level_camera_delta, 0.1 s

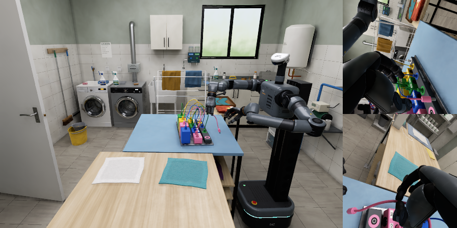R 294 509 1380, 0 100 -1, -35 -1 -94, 0, tips 18 36 108, 24 51 109, 6 45 63, -14 43 56. L 424 535 1357, -61 76 23, -6 25 -97, 45, tips 17 -16 124, 26 -77 125, 6 -78 124, -15 -78 121. Base. Camera 736, 0 34 94, 100 0 0

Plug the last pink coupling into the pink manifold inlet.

R500500500500500500501t500507497i499494496m500500500r500499500 L500500500500500500501t500500500i500500500m500500500r500500500 B500500500
